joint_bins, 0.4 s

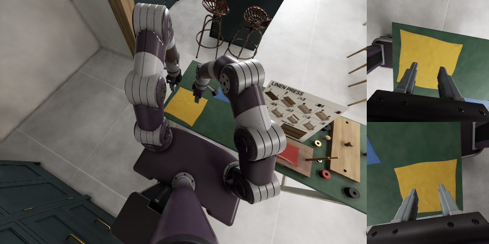R joints -42 45 14 78 0 43 -46, 411 130 191, -1 -1 -100, -100 2 1, 44. L joints 18 28 23 102 0 27 -110, 417 304 194, 0 -1 -100, 100 -2 0, 44. Torso joints 805. Base. Camera -7 28 855, 32 16 -93, 45 -89 0

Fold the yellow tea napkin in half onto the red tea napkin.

130 165 134 105 130 107 129 119 128 171 139 100 128 102 124 119 128 128 128 128
